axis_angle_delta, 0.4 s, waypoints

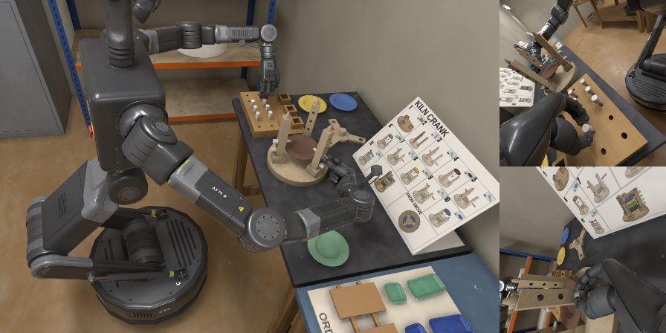R 578 -253 914, -25 97 -3, 84 21 -50, 8, tips 14 35 124, 24 57 125, 6 58 125, -10 43 56, -22 41 51. L 558 187 873, 0 0 -100, 26 97 0, 20, tips 15 -29 125, 23 -65 125, 6 -64 125, -10 -40 66, -22 -39 59. Base. Camera -35 -819 1669, 35 59 -73, 91 -40 11

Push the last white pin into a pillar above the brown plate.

right position: 0.0 0.0 -0.1; rotation: -0.89 0.45 0.03 0.1; gripper: 0.5; thumb: 0.0 0.0 0.0; ring: 0.0 0.0 0.0; little: 0.1 -0.1 0.1
left position: 0.1 0.2 -0.1; rotation: -1.00 0.00 -0.04 0.1; gripper: 1.0; thumb: 0.0 -0.6 0.0; index: 0.0 0.5 0.0; middle: 0.0 0.5 0.0; ring: 0.0 0.0 0.0; little: 0.0 0.0 0.0
base: 0.0 0.0 0.0
